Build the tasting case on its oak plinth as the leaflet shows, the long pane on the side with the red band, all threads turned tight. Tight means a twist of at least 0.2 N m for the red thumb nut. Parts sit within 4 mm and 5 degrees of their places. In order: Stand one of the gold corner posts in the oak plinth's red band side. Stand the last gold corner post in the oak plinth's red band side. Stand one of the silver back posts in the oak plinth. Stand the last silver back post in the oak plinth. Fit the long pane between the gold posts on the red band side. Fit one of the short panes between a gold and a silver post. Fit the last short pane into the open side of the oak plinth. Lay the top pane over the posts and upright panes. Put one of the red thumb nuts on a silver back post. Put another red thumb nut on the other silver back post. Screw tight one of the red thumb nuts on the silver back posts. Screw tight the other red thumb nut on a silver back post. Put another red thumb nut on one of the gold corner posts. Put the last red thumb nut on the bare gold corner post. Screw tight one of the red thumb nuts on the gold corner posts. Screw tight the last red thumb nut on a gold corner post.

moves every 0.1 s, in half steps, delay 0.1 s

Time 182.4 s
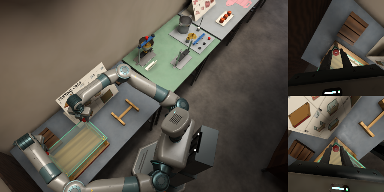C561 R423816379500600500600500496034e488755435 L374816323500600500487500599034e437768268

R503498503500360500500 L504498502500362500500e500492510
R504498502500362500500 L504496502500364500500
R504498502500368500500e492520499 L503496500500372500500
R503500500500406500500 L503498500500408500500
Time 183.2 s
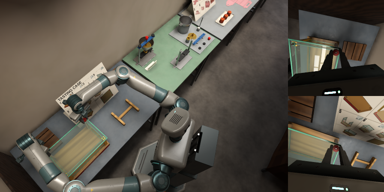C561 R423816379500600500556500583026e486760436 L374816323500600500410500543025e437766268

R503498500500626503500 L504500502498626501500
R504498502501630502500 L504500502500630500500
R503498503500630500500e502484493 L504500502500632500500
R503498503500630500500 L503500500500630500500
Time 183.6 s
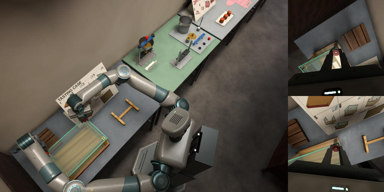C561 R423816379500600500597500524026e487757435 L374816323500600500461500592025e437767269

R503498503500630500500e504480492 L504500502500630500500
R504498502500630500500 L504500502500630500500
R504498502500630500500e504478489 L504500502500630500500
R504498502500630500500 L504500502500630500500
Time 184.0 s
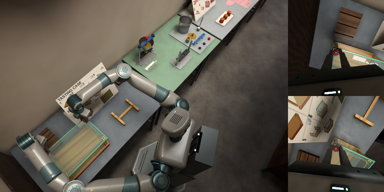C561 R423816379500600500587500451026e488754435 L374816323500600500536500593025e437768269

R504498502500630500500 L504500502500630500500
R503498500500630500500e504476483 L504500502502632499500
R501498502502630499500 L504500502502632499500
R501498502502630499500 L504500502502630499500
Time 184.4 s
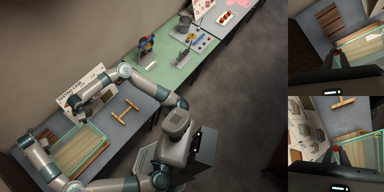C561 R423816379500600499529499404026e490750434 L374816323500600500591501542025e437768268

R504498502503630500500e506474482 L504500502500630500500
R504498502501630502500 L504500502500630500500
R504498502501630502500e508470481 L504498502500630500500
R504498502500630500500 L504498502500630500500
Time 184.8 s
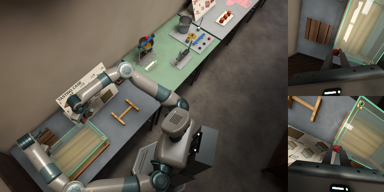C561 R423816379500600500455500411026e491744431 L374816323500600500595500468025e437769268

R504498502500630500500e507472476 L504498502500630500500
R504498502500630500500 L504498502500632500500
R504498502500624500500e507472474 L504498502500624500500
R504498502500590500500 L504498502500590500500
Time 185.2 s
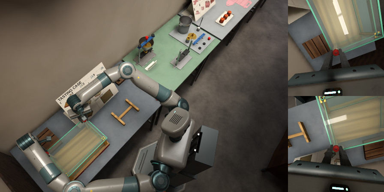C561 R423817379500600500406500466026e493739428 L374816323500600500547500412026e436769268

hold
hold
L504498502498506501500
R505498503500502500500
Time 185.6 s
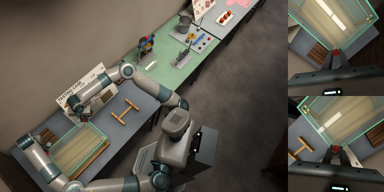C561 R423817379500600500400500495026e494736426 L374816323500600500520500402026e436770269

hold
L504498502500502500500
L504498502500522500500
L504498502500560500500
L504498502500594500500
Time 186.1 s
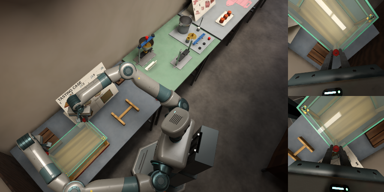C561 R423817379500600500400500495026e494736426 L374816323500600500517500401026e436770269

L504498502500614500500
L504498502500598500500
L504498502498564501500
hold
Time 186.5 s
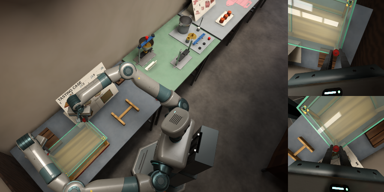C561 R423817379500600500400500495026e494736426 L374816323500600500462500407026e436770269

hold
hold
hold
R504498502
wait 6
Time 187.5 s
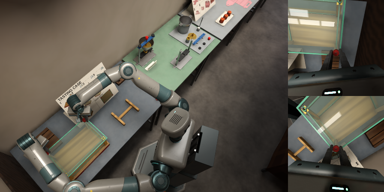C561 R423817379500600500400500496026e494736426 L374816323500600500451500413026e436770269

hold
R504498502500500500516 L504498502500500500516
hold
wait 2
R503492500 L503490500
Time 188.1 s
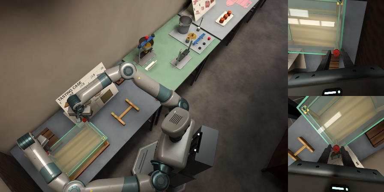C561 R423817380500600500400500496042e494736426 L374816323500600500451500413042e436770269

R504468502 L506466501503500503500
R509446511 L507440502506498508500
R528450537 L511428501514498517500
R551472565e540478561 L514430501523500528500
